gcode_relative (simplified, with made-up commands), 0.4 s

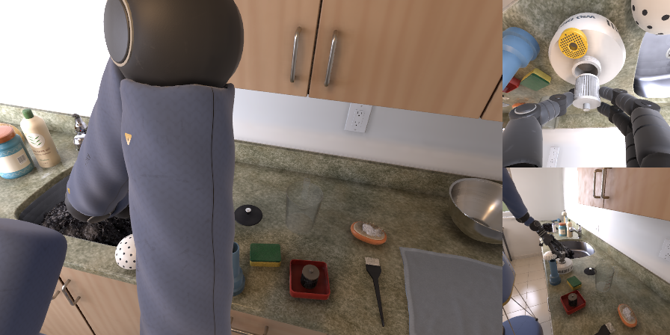R 546 -42 1058, 57 -26 -78, 42 91 0, 40, tips 0 -32 176, 15 31 178, -15 31 178. Camera -21 -344 1748, 77 17 -62, 24 -97 2

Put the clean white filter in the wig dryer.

G91 G1 X-2.8 Y-0.5 Z-9.7 A-0.4 B-0.2 C-2.7 S25.2
